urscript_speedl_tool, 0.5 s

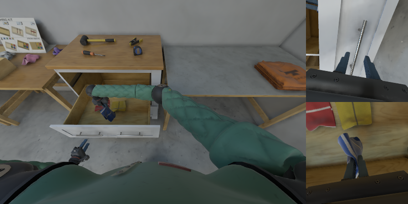R -407 743 505, 8 100 2, 99 -9 14, 8. L -524 848 229, -1 37 93, 1 93 -37, 39. Base. Head 0 53. Camera 1370, 1 80 60, 100 -1 0

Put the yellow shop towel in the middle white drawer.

speedl(in_tool([-0.015, -0.037, 0.037, 0.22, -0.03, 0.25]), a=5) # right
rq_move(245) # right
speedl(in_tool([0.000, 0.000, 0.000, 0.00, 0.00, 0.00]), a=5) # left
rq_move(165) # left
set_base([0.000, 0.000, 0.000])
set_head([0.00, 0.00])
